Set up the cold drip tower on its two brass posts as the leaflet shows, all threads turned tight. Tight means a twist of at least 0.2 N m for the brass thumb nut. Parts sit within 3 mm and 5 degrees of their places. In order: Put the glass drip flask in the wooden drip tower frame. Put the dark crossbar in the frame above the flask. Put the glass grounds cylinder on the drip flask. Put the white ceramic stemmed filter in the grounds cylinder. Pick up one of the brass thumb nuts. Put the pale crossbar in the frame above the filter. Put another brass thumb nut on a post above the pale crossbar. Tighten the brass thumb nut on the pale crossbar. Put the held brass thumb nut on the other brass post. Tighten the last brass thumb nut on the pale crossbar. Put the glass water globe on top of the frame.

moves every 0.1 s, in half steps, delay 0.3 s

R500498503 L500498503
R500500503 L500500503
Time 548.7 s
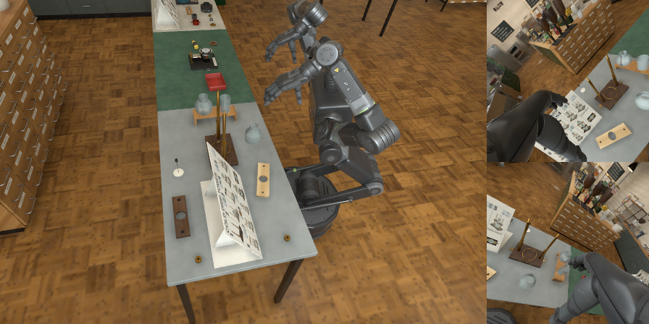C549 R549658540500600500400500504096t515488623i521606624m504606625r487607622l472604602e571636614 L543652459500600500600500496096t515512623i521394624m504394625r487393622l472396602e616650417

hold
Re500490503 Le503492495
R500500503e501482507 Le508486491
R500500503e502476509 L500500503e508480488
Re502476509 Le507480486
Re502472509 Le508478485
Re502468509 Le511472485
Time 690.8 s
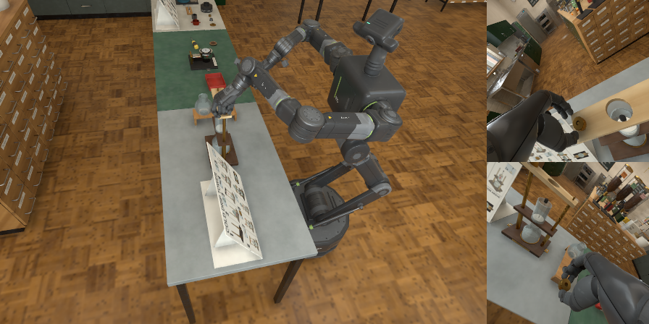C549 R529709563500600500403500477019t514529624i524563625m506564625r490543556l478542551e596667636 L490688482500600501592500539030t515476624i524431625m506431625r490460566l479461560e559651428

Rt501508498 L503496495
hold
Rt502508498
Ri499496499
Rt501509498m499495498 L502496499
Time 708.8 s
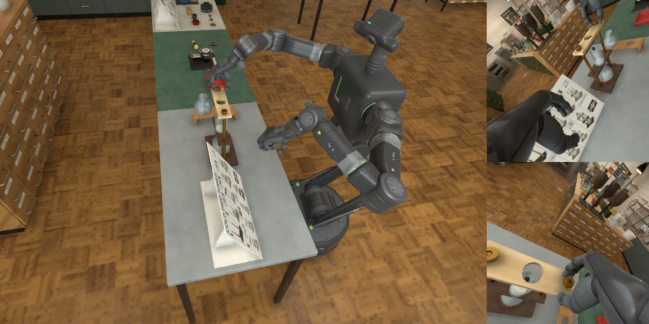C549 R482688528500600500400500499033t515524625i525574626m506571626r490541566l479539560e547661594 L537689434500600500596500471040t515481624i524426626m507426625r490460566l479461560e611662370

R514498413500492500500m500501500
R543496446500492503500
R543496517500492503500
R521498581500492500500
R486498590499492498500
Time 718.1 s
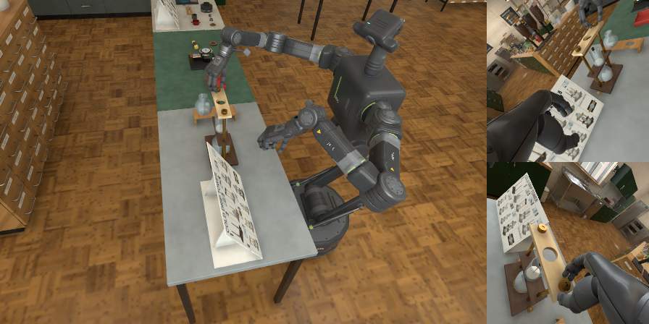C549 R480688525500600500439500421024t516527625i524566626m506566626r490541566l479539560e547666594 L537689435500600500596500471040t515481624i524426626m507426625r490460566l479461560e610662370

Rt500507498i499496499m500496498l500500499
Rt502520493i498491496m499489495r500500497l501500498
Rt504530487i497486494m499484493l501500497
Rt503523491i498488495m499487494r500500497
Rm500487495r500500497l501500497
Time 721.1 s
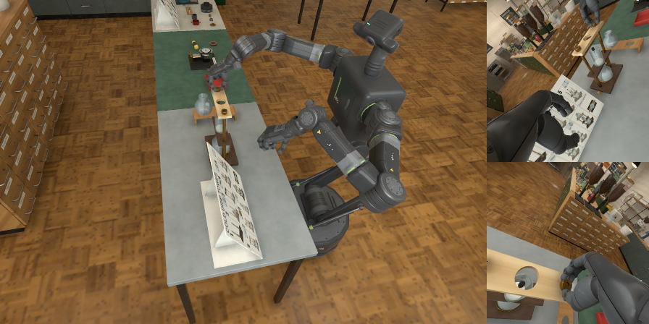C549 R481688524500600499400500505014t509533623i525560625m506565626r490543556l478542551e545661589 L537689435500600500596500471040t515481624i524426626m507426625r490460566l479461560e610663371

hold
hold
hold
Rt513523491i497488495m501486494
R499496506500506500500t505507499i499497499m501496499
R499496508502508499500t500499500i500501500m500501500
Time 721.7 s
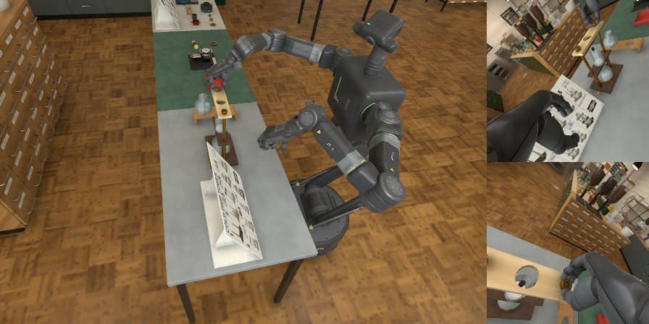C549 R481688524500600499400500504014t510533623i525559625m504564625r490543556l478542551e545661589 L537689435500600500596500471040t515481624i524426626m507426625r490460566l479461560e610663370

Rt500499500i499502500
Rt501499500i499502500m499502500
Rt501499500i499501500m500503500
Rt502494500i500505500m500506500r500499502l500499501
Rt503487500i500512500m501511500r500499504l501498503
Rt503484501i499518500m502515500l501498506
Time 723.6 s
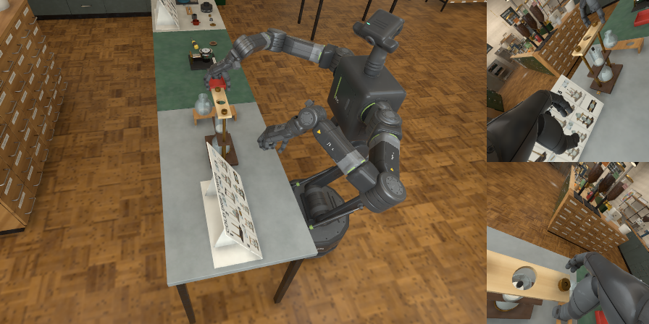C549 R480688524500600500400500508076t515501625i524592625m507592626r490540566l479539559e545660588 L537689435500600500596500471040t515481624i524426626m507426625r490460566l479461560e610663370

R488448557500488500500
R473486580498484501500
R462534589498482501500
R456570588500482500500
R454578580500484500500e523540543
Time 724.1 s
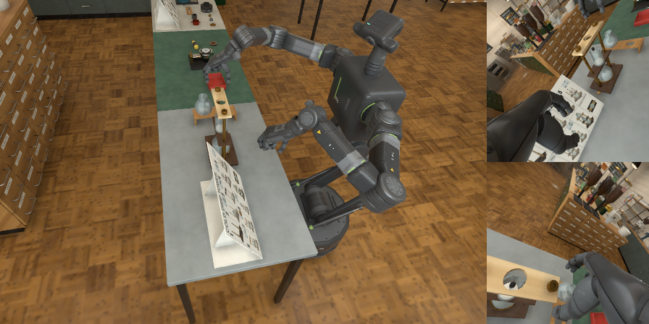C549 R478678533500600500400500501076t515501625i524592625m507592626r490540566l478539559e547657593 L537689435500600500596500471040t515481624i524426626m507426625r490460566l479461560e610663370

R456584573500486500500e521536535
R458584569498486501500
R461590569500486500500
R460592565498488501500
R462590558500490503500
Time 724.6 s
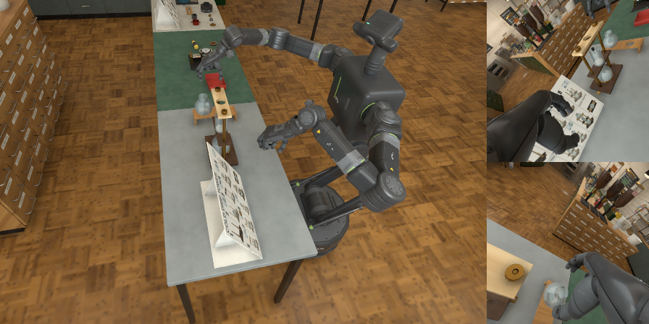C549 R468695551501600500401501489076t515501625i524592625m507592626r490540566l478539559e552667602 L537689435500600500596500471040t515481624i524426626m507426625r490460566l479461560e610662370

R466588547500490503500
R479572528
R491554511
R498526501
hold
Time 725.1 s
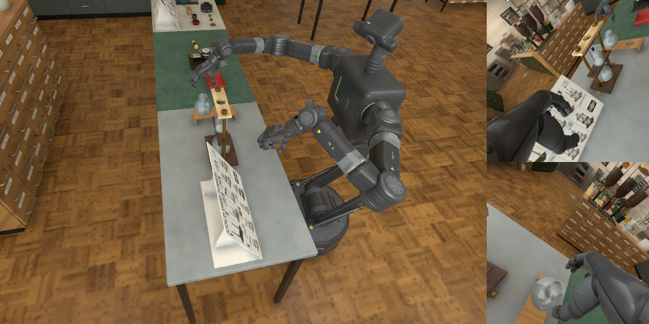C549 R458719565500600500402500478076t515501625i524592625m507592626r490540566l478539559e553676603 L537689435500600500596500471040t515481624i524426626m507426625r490460566l479461560e610662370

R503496500500500500500
hold
Rt500499500
R500504500t500504500i500495500m500496500
R500514500
R500528500i500495500m500495500
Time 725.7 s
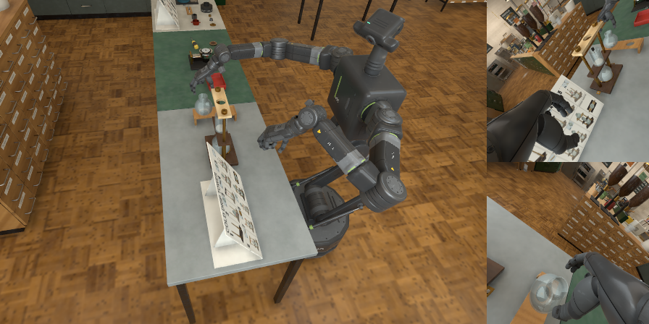C549 R458723565500600500402500478077t515501625i524592625m507592626r490540566l478539559e553678602 L537689435500600500596500471040t515481624i524426626m507426625r490460566l479461560e610662370

R501536502t500504500i500495500m500495500e500510500
R501536502t500504500i500495500m500495500
R501528502501500502500t500504500i500495500m500495500
R503518500t500504500i500495500m500494500
Rt500504500i500495500m500494500
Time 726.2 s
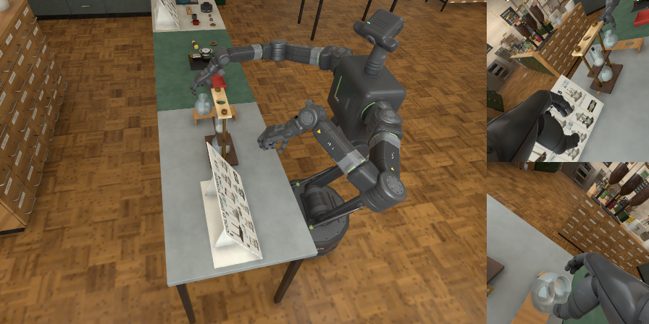C549 R457729565500600500402500478064t515506625i524584625m506586626r490540566l478539559e553680602 L537689435500600500596500471040t515481624i524426626m507426625r490460566l479461560e610663370

Rt500504500i500495500m500494499
Rt500504500i500495500m500494499
Rt500504500i500495500m500494500
Rt500504500i500500499m500495500
Rt500505500i500502500m500501500
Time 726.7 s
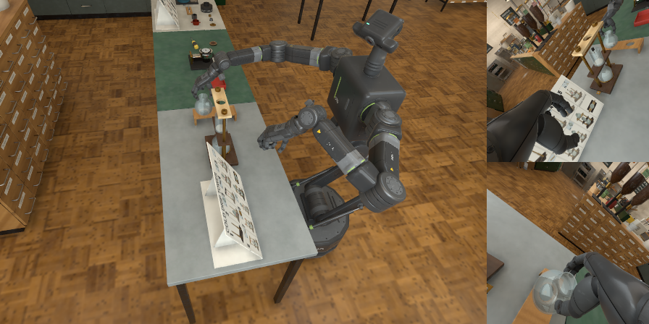C549 R458732565500600500402500478050t515512625i524577626m506577625r490540566l478539559e553681602 L537689435500600500596500471040t515481624i524426626m507426625r490460566l479461560e610663370

Rt500502500i500499500m500499500
Rt501511498i499492499m500492498r500500498l501501499
Rt502521496i499486498m499485496r500500497l501500497
Rt502528493i499485497m499484494r500500497l501500497
Rr500500497
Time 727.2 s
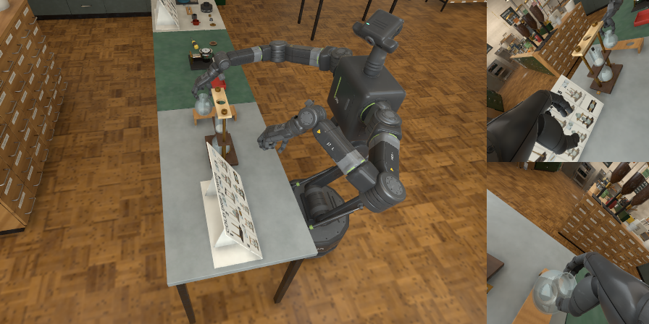C549 R457732565500600500402500478044t515516625i524575625m506575626r490540566l478539559e553681602 L537689435500600500596500471040t515481624i524426626m507426625r490460566l479461560e610663370

Rt502530493i498485497m500484495r500500497l501500498
R502496499r500500497l500500498
Rt502530492r500500497l500500498
R500498497r500500497l500500498
R502498499
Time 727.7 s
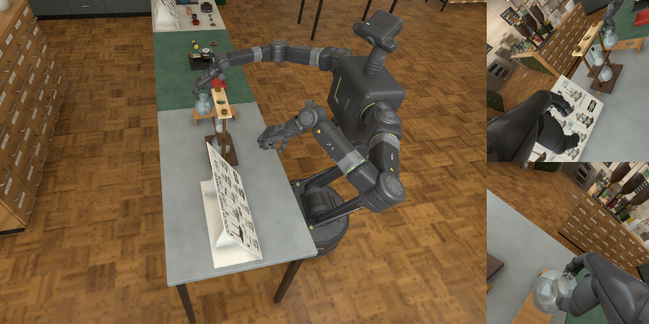C549 R458732565500600500402500478040t515517625i524572625m506571625r490540561l479539555e553681602 L537689435500600500596500471040t515481624i524426626m507426625r490460566l479461560e610663370

Rr500501498l500501498
hold
R503494500
R503478500i499485496r499501499l500501499
R502458499
R500430497
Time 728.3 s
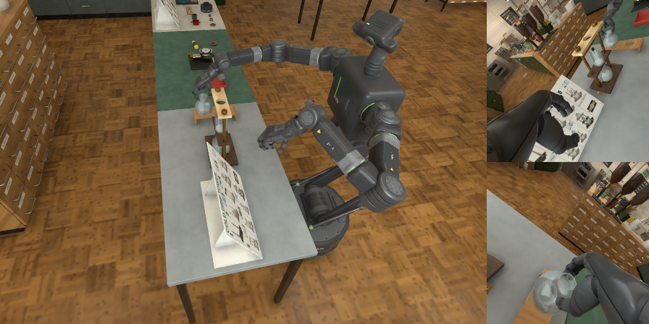C549 R458732565500600500402500478040t515517624i523572626m506572626r491541557l479540552e553681602 L537689435500600500596500471040t515481624i524426626m507426625r490460566l479461560e610663370

R501412492500498500500r500502499l500501500
R502396480500496500500
R502388467500492500500
R502386459500492500500e484448477
R503386456500492500500e481444471
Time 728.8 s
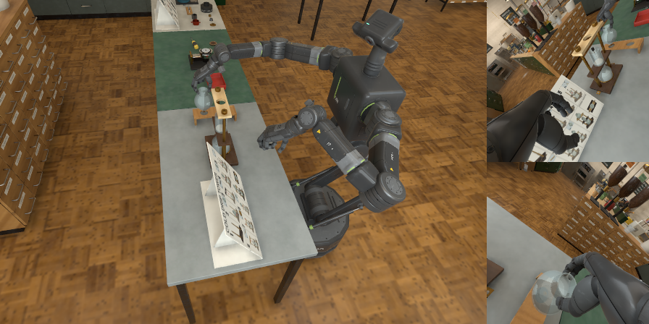C549 R457717564500600500403500477040t515517625i524572625m506571626r490543556l478542551e552675602 L537689435500600500596500471040t515481624i524426626m507426625r490460566l479461560e610663370

R504386455500492500500e479442465
R506388454500492500500
R509388451500492500500
R512388449500494500500
R515392446500494500500
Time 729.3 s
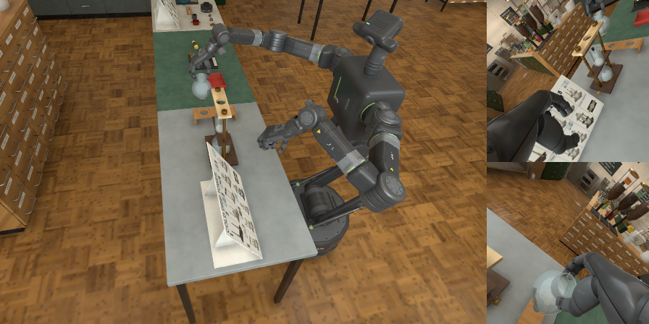C549 R458690553500600500404500471040t515517625i524572625m506571626r490543556l478542551e548663595 L537689435500600500596500471040t515481624i524426626m507426625r490460566l479461560e610663370

R518394443500494500500
R521398441500492500500
R526400437500494500500
R532406429500494500500e499438443
R538414424500494500500
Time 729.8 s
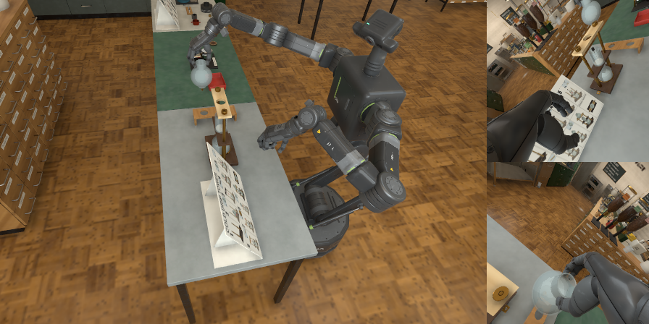C549 R461663538500600500406500465040t515517625i524572625m506571626r490543556l478542551e545650583 L537689435500600500596500471040t515481624i524426626m507426625r490460566l479461560e610663370

R544426419
R552438415500494500500
R559452412500494500500
R566472414500492500500
R569508427500490500500e498506501
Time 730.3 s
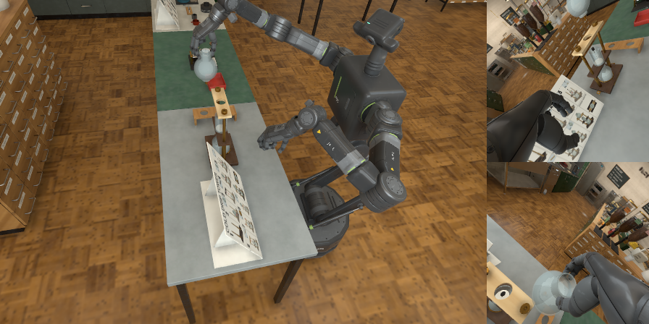C549 R469646521500600500408500461040t515517625i524572625m506571626r490543556l478542551e545638571 L537689435500600500596500471040t515481624i524426626m507426625r490460566l479461560e610662370

R563538447500490500500
R542552475499492498500
R524544491
R508524501
R504508502
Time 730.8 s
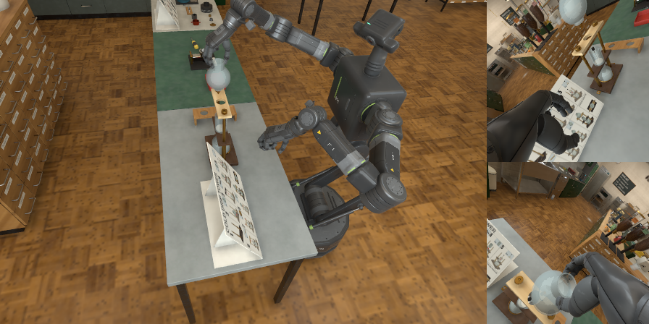C549 R484650504500600501411500454040t515517625i524572625m507571626r490543556l478542551e544640571 L537689435500600500596500471040t515481624i524426626m507426625r490460566l479461560e610662371

hold
hold
hold
hold
hold
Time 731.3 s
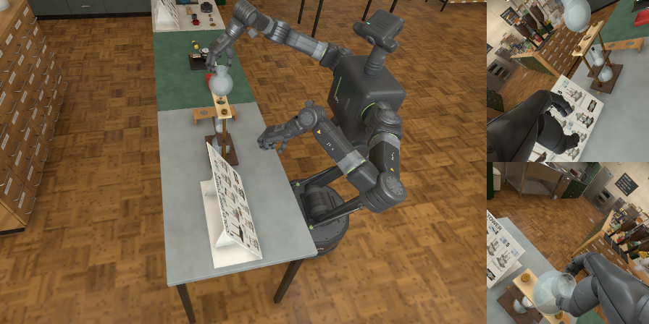C549 R484653504500600500411501454040t515517625i524572625m507571626r490543556l478542551e544642573 L537689435500600500596500471040t515481624i524426626m507426625r490460566l479461560e610662370

R502496506
R502496506
hold
hold
R501510504
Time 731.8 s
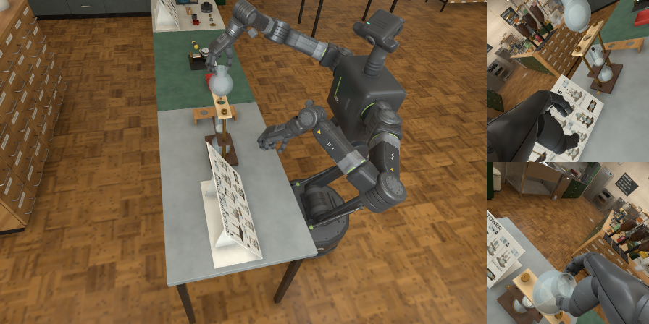C549 R484652504501600500411501454040t515517625i524572625m507571626r490543556l478542551e544642573 L537689435500600500596500471040t515481624i524426626m507426625r490460566l479461560e610662370

R501524507498498501500
R501536507
R502538506
R503538503
R504536502
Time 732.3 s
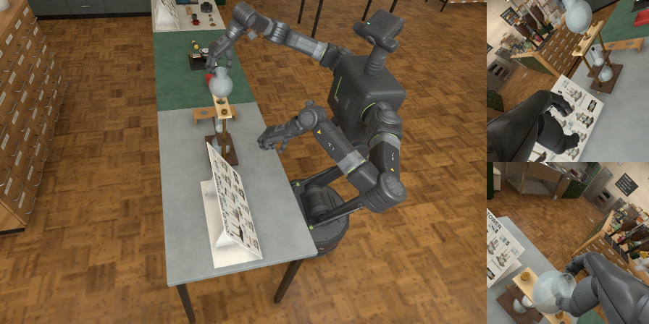C549 R484657505500600500412500453040t515517625i524572625m507571626r490543556l478542551e543645575 L537689435500600500596500471040t515481624i524426626m507426625r490460566l479461560e610662370

R504528502
R503518503
R501508504
hold
hold
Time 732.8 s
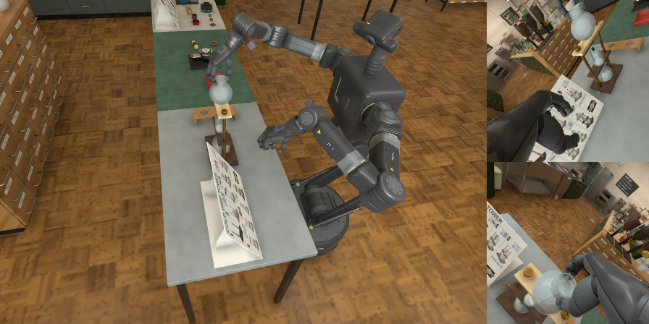C549 R484665505500600500412500453040t515517625i524572625m507571626r490543556l478542551e543650578 L537689435500600500596500471040t515481624i524426626m507426625r490460566l479461560e610662370

R503500500t501523495i498489497m500488496
Rt500508499i499496499m500496499
R503500503t500499500i500501500m500501500
Rt500499500m500501500
Rt500499500i500502500m500501500
Rt500498500i500502500m500502500
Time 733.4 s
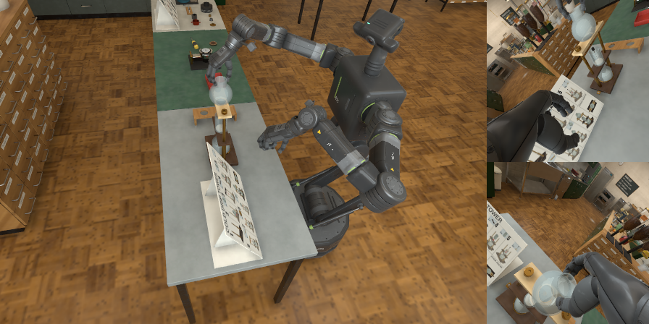C549 R484666505500600500412500453044t515515625i524574625m507574626r490543556l478542551e543651578 L537689435500600500596500471040t515481624i524426626m507426625r490460566l479461560e610662370

Rt500495500i500506500m500507500r500499501l500499501
Rt500492500i500510500m500512499r500499502l500500503
Rt500495500r500498506l501498505
Rm500505500r500499504l500499503
Rr500499506l501498503
Rr500499505l501499503
Rr500499503l501499503
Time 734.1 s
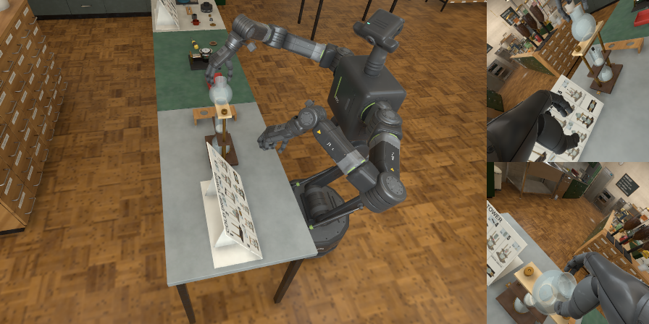C549 R484666505500600500412500453062t515508625i524584625m507586625r490541560l478540555e543651578 L537689435500600500596500471040t515481624i524426626m507426625r490460566l479461560e610662370

Rr500500502
Rl500500501
R501496502
R501494502
R503480503
R504464505e505476496
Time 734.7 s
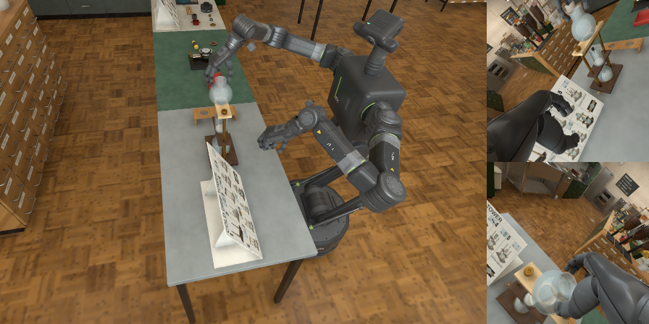C549 R484666505500600500412500453063t515508625i524585625m507586626r490540566l479539559e543651578 L537689435500600500596500471040t515481624i524426626m507426625r490460566l479461560e610662370

R510438512500498500500
R520422525500494500500
R543426545500492500500
R562450565501494502500
R575480578500496500500
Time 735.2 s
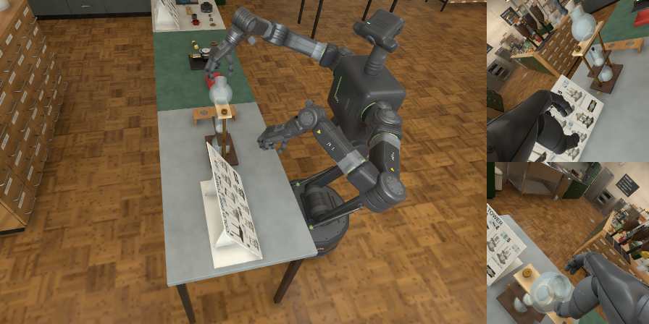C549 R486656507500600500412500452063t515508625i524585625m507586626r490540566l479539559e544645577 L537689435500600500596500471040t515481624i524426626m507426625r490460566l479461560e610662370

R579504580500496500500
R579526580e537528594
R578538575e543530592
R576548575500498497500e550538594
R570552572e552538584
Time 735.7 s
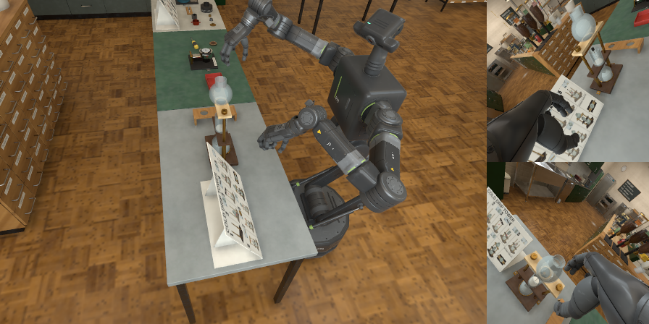C549 R502651523499600500414499448063t515508625i524585625m507586626r490540566l479539559e551647596 L537689435500600500596500471040t515481624i524426626m507426625r490460566l479461560e610662370

R563558570500496497500
R554560562500496500500
R541550546500496500500
R528538531
R514520514
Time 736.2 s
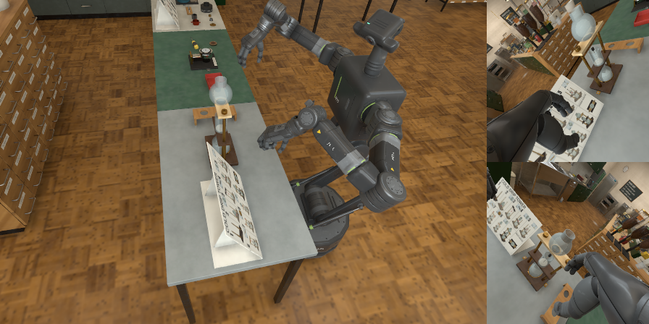C549 R518664540499600500416499446063t515508625i524585625m507586626r490540566l479539559e564656616 L537689435500600500596500471040t515481624i524426626m507426625r490460566l479461560e610663370

hold
R500500500
hold
hold
hold
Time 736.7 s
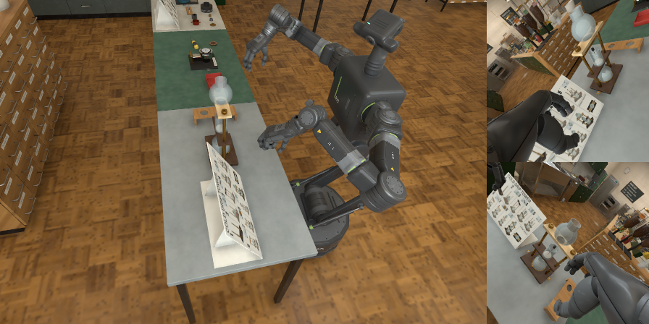C549 R522670544499600500416499446063t515508625i524585625m507586626r490540566l479539559e569659621 L537689435500600500596500471040t515481624i524426626m507426625r490460566l479461560e610663371

hold
R502498499
R502498496
hold
hold
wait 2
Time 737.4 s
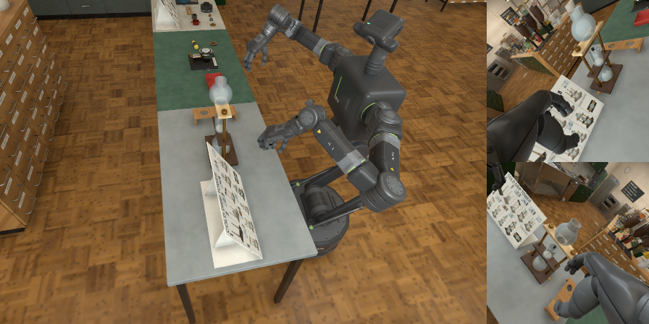C549 R522670543500600500416500446063t515508625i524585625m507586626r490540566l479539559e568659621 L537689435500600500596500471040t515481624i524426626m507426625r490460566l479461560e610663370

hold
hold
hold
hold
hold
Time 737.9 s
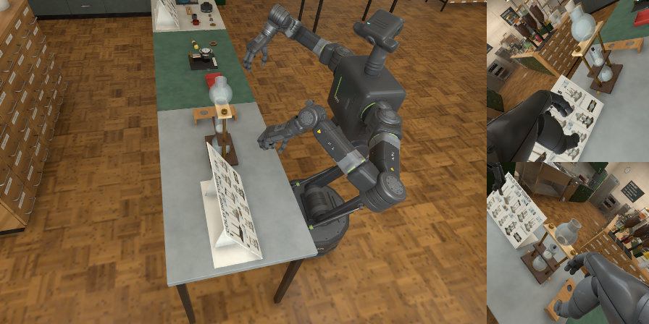C549 R522670543500600500416500446063t515508625i524585625m507586626r490540566l479539559e568659621 L537689435500600500596500471040t515481624i524426626m507426625r490460566l479461560e610663370

hold
hold
hold
hold
hold
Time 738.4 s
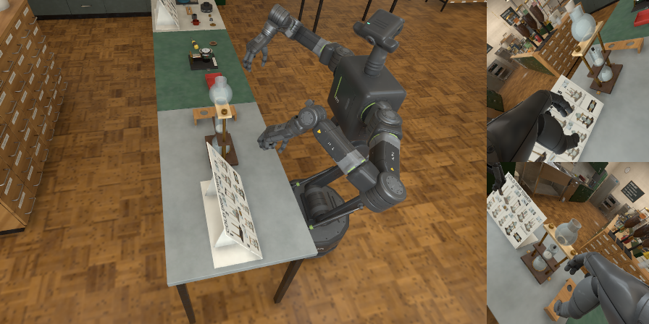C549 R522670543500600500416500446063t515508625i524585625m507586626r490540566l479539559e568659621 L537689435500600500596500471040t515481624i524426626m507426625r490460566l479461560e610663370

done
